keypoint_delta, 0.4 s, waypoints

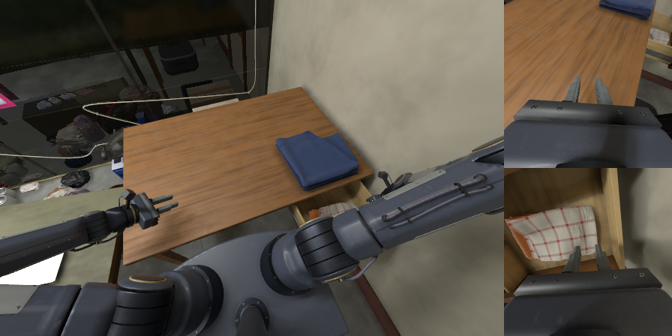R 497 749 273, -4 100 2, 98 3 18, 27. L -292 633 262, 61 56 56, 68 0 -74, 28. Base. Head -17 57. Camera 1505, 0 84 54, 100 0 0

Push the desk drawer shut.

R469440449470492519479504501 L500500500499500500499500499 B500500500
